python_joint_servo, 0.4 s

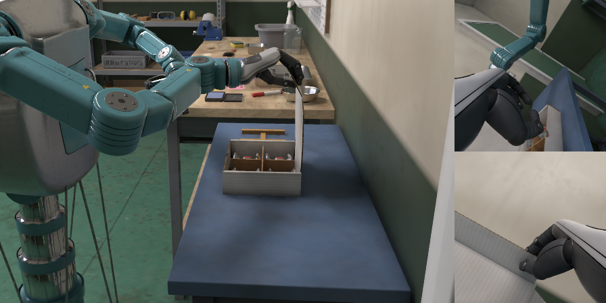R joints 70 19 -74 95 -18 -58 91, 638 19 1149, 75 31 -58, 61 0 79, 0, tips 16 41 124, 21 53 126, 4 52 124. L joints 43 77 -63 133 113 -15 -64, 369 144 1032, 37 -44 -82, -15 84 -52, 5, tips 18 -32 107, 18 -62 108, 6 -43 74. Torso joints 364. Base. Camera 582 -1140 1400, -8 94 -34, 100 8 -1
right.servo_j([1.216, 0.324, -1.295, 1.666, -0.321, -1.007, 1.591])
right.gripper.move(0.000)
right.move_thumb(0.016, 0.041, 0.124)
right.move_index(0.021, 0.053, 0.126)
right.move_middle(0.004, 0.052, 0.124)
left.servo_j([0.756, 1.352, -1.096, 2.315, 1.965, -0.255, -1.113])
left.gripper.move(0.005)
left.move_thumb(0.018, -0.032, 0.107)
left.move_index(0.018, -0.062, 0.108)
left.move_middle(0.006, -0.043, 0.074)
torso.move(0.364)
base.move(0.000, 0.000, 0.000)

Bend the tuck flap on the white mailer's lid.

right.servo_j([1.025, 0.280, -1.387, 1.457, -1.193, -0.989, 2.068])
right.move_thumb(0.019, 0.070, 0.110)
right.move_index(0.019, 0.029, 0.114)
right.move_middle(0.005, 0.046, 0.120)
left.servo_j([0.755, 1.347, -1.095, 2.308, 1.968, -0.258, -1.117])
left.move_thumb(0.018, -0.033, 0.107)
